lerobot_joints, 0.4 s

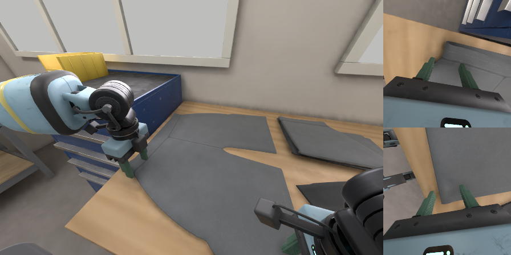R joints -14 145 69 140 112 -69 5, 334 -126 828, 1 1 -100, 100 0 1, 59. L joints 150 58 -103 122 -77 89 -28, 450 261 831, 0 0 -100, 100 -1 0, 59. Torso joints 229. Base. Head 17 34. Camera 252 26 1146, 79 24 -56, 30 -96 0
{"right_j1.pos": -14.2, "right_j2.pos": 144.9, "right_j3.pos": 68.7, "right_j4.pos": 139.8, "right_j5.pos": 112.3, "right_j6.pos": -68.6, "right_j7.pos": 4.9, "right_grip.pos": 54, "left_j1.pos": 150.3, "left_j2.pos": 58.3, "left_j3.pos": -102.9, "left_j4.pos": 122.3, "left_j5.pos": -76.6, "left_j6.pos": 89.4, "left_j7.pos": -28.0, "left_grip.pos": 53, "t1.pos": 229.1, "forward.pos": 0.0, "left.pos": 0.0, "turn_left.pos": 0.0, "pan.pos": 17.2, "tilt.pos": 34.4}

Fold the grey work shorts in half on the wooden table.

{"right_j1.pos": -14.6, "right_j2.pos": 145.1, "right_j3.pos": 68.3, "right_j4.pos": 140.1, "right_j5.pos": 111.9, "right_j6.pos": -67.8, "right_j7.pos": 5.3, "right_grip.pos": 54, "left_j1.pos": 149.8, "left_j2.pos": 58.5, "left_j3.pos": -103.1, "left_j4.pos": 122.8, "left_j5.pos": -77.1, "left_j6.pos": 89.0, "left_j7.pos": -27.7, "left_grip.pos": 53, "t1.pos": 229.3, "forward.pos": -0.1, "left.pos": -0.1, "turn_left.pos": 0.0, "pan.pos": 17.2, "tilt.pos": 34.4}
